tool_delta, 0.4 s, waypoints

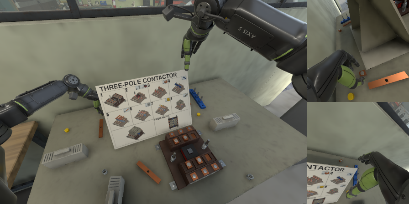R 134 211 464, 0 100 0, 9 0 100, 96, tips 15 -12 123, 21 106 124, 4 106 125, -13 107 122, -28 104 102. L -261 490 423, 9 97 -21, -92 1 -38, 19, tips 15 -23 124, 16 -71 125, 6 -43 74, -10 -40 66, -22 -39 59. Base. Camera 536, 0 70 72, 100 0 0

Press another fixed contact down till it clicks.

R500500500 L494500527500500500494t500495500i500504500m500500501r500500499l500500500 B500500500
